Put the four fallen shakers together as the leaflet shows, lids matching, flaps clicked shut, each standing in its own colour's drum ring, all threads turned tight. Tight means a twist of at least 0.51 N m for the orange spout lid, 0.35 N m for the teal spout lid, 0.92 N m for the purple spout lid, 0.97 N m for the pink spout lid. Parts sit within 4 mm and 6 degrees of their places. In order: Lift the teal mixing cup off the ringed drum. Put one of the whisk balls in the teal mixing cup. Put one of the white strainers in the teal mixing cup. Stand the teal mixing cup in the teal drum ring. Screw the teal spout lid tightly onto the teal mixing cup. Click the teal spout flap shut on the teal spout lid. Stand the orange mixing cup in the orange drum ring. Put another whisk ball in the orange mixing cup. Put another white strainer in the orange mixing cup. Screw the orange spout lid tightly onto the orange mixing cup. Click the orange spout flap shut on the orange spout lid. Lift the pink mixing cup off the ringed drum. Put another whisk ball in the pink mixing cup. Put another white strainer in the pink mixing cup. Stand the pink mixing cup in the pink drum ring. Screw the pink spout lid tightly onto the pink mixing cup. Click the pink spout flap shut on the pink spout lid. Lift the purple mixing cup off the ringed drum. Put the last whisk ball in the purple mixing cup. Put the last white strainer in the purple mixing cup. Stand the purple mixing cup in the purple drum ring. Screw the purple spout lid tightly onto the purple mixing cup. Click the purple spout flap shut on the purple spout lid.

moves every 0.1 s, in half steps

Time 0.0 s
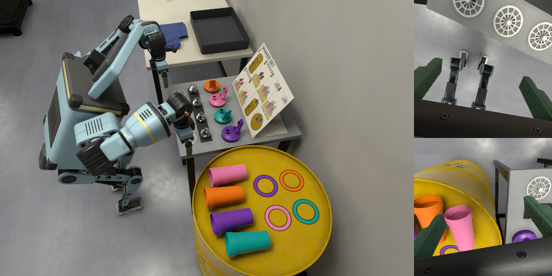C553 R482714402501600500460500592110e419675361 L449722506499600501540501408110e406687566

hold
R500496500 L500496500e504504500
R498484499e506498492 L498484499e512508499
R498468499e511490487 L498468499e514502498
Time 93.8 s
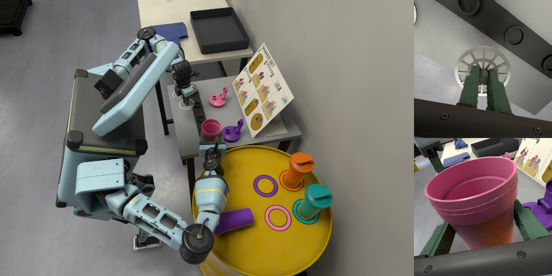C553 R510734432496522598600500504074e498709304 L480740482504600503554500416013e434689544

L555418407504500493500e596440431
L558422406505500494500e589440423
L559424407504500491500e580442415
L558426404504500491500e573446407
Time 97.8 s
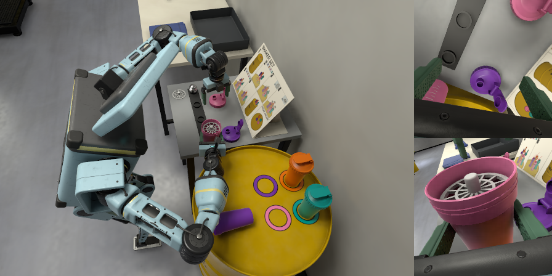C553 R510734432496522598600500504074e498709304 L515727479500600500584500554110e456676524

L510548603500392500500
L510552601498392499500
L510556598498392499500e468524533
L511562599500394500500e474520525
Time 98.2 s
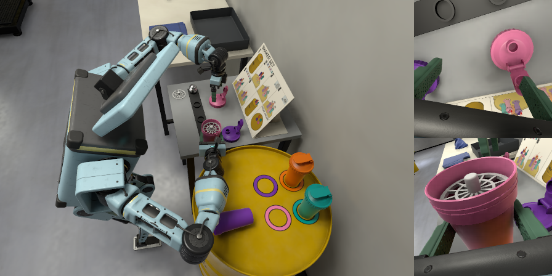C553 R510734432496522598600500504074e498709304 L517739501500600500518500598110e449682533

L510570594500404500500
L507576568500436500500
L504574542501472498500
L502546519501492498500
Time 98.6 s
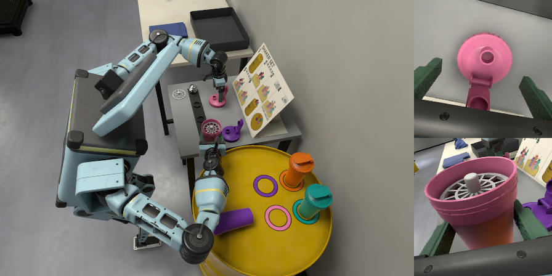C553 R510734432496522598600500504074e498709304 L518754514500600500478500598110e446688536

hold
L501500498
hold
hold
hold
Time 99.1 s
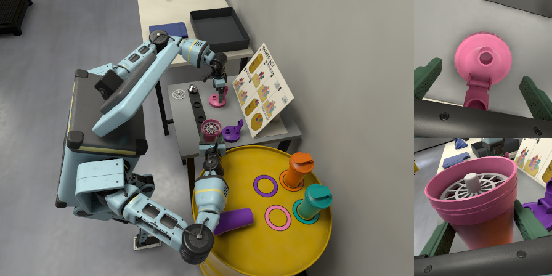C553 R510734432496522598600500504074e498709304 L518755514500600500477500597110e446689537

L502516501
L502532501
L501542503
L501542503
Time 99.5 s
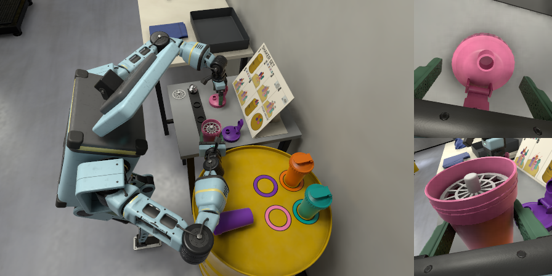C553 R510734432496522598600500504074e498709304 L519761514500600500478500597110e447692536

L501542503
L502536501500500500460
L500522500500500500460
L501508498500500500460
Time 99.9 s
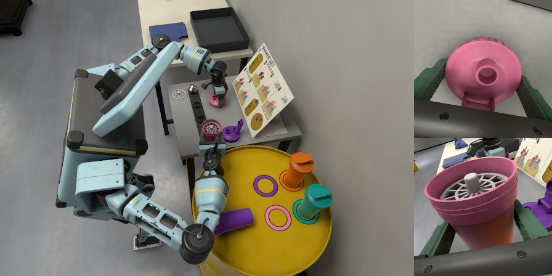C553 R510734432496522598600500504074e498709304 L519768515500600500478500597096e447695536

L500502500500500500490
L500496500500500500490
L499466497500500500490e496476500
L499426493498496499500
